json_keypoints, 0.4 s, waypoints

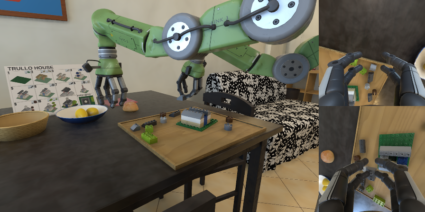R 465 -11 148, 36 -3 -93, -90 -29 -33, 14, tips 18 -15 147, 18 15 146, -18 13 147, -18 -13 147. L 479 332 152, 0 0 -100, 96 26 0, 45, tips 19 30 147, 18 -30 147, -18 -31 147, -18 30 147. Base. Camera -137 541 303, 80 -54 -26, -56 -83 -1
{"right": {"points": [421.9, -7.0, 259.7, 480.0, -6.2, 153.3, 449.7, -16.1, 142.1], "thumb": [18.4, -14.8, 146.8], "index": [18.4, 15.0, 146.4], "middle": [-18.4, 13.4, 147.2], "ring": [-18.4, -13.0, 147.1]}, "left": {"points": [479.9, 332.0, 272.4, 510.6, 340.6, 152.3, 448.3, 323.6, 152.5], "thumb": [18.8, 30.1, 146.9], "index": [18.4, -30.5, 146.5], "middle": [-18.4, -30.7, 146.8], "ring": [-18.4, 30.4, 146.9]}, "base": [0.0, 0.0, 0.000]}

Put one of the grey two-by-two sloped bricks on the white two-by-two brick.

{"right": {"points": [403.4, -42.0, 236.9, 460.6, -42.4, 130.1, 430.6, -52.2, 119.2], "thumb": [18.4, -14.1, 146.8], "index": [18.4, 14.9, 146.5], "middle": [-18.4, 7.8, 145.2], "ring": [-18.4, -7.8, 145.2]}, "left": {"points": [480.0, 331.9, 272.4, 510.7, 340.7, 152.3, 448.6, 323.8, 152.4], "thumb": [18.8, 30.3, 147.0], "index": [18.4, -30.2, 147.0], "middle": [-18.4, -30.7, 147.2], "ring": [-18.4, 30.7, 146.9]}}
